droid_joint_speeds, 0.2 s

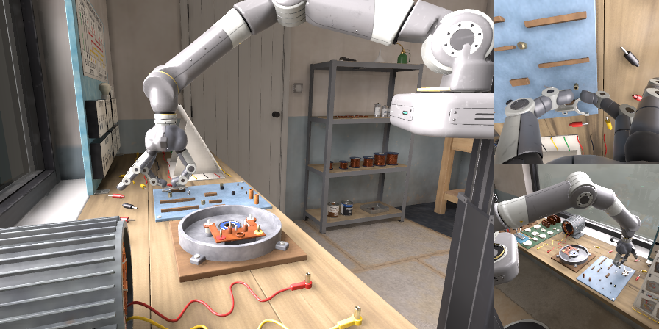R joints 10 66 23 67 -43 62 -21, 749 30 35, 0 0 -100, 93 36 0, 10, tips 0 -17 158, 30 123 158, 0 16 160, -30 125 157. Torso joints 901. Base. Camera 339 792 286, 23 -95 -22, -97 -23 0

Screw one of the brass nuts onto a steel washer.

[-0.02, 0.06, -0.02, -0.04, 0.01, -0.02, 0.05, 0.94, 0.000, 0.000, 0.000, 0.000, 0.000, 0.000, 0.000, 0.000, 0.000, 0.000, 0.000, 0.000, 0.000, 0.000, 0.000, 0.00]
